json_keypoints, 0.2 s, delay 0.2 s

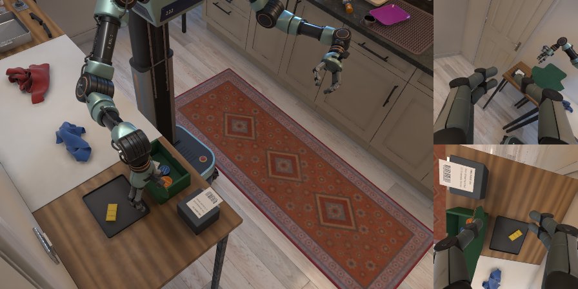R 531 -535 243, 13 0 -99, 19 -98 3, 80, tips 0 -49 146, 12 48 147, -12 48 147. L 675 188 344, 33 -92 -22, -82 -39 42, 28, tips 0 23 145, 12 -22 147, -12 -22 147. Base. Camera 1044 -842 1281, -39 47 -80, 72 69 5
{"right": {"points": [515.9, -534.7, 361.9, 521.8, -486.0, 241.5, 540.7, -583.8, 244.2], "thumb": [0.0, -49.1, 145.8], "index": [11.5, 47.7, 146.6], "middle": [-11.5, 47.7, 146.7]}, "left": {"points": [635.8, 297.9, 370.7, 655.7, 178.4, 353.9, 694.6, 197.2, 333.9], "thumb": [0.0, 23.0, 145.3], "index": [11.5, -21.7, 146.6], "middle": [-11.5, -21.7, 146.6]}, "base": [0.0, 0.0, 0.000]}

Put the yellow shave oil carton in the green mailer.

{"right": {"points": [470.7, -583.8, 303.5, 452.6, -542.5, 181.5, 489.0, -635.8, 185.7], "thumb": [0.0, -49.3, 145.8], "index": [11.5, 48.2, 146.6], "middle": [-11.5, 48.2, 146.7]}, "left": {"points": [635.8, 298.2, 370.7, 655.7, 178.6, 354.1, 694.7, 197.4, 334.0], "thumb": [0.0, 22.6, 146.0], "index": [11.5, -21.8, 147.0], "middle": [-11.5, -21.8, 147.0]}, "base": [0.0, 0.1, 0.000]}
